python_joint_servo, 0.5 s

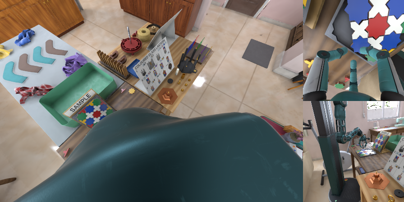R joints -65 -14 121 -18 -71 -153, 227 233 56, 1 0 -100, -79 -62 0, 38, tips 0 -26 153, 24 14 152, -23 14 152. Torso joints 709. Base. Camera 84 -24 820, 37 -16 -91, -40 -92 0
arm.servo_j([-1.128, -0.250, 2.114, -0.316, -1.235, -2.673])
arm.gripper.move(0.038)
arm.move_thumb(0.000, -0.026, 0.153)
arm.move_index(0.024, 0.014, 0.152)
arm.move_middle(-0.023, 0.014, 0.152)
torso.move(0.709)
base.move(0.000, 0.000, 0.000)

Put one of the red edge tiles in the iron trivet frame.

arm.servo_j([-1.529, -0.186, 2.054, -0.264, -1.218, -2.747])
arm.gripper.move(0.027)
arm.move_thumb(0.000, -0.019, 0.151)
arm.move_index(0.017, 0.010, 0.151)
arm.move_middle(-0.017, 0.010, 0.151)
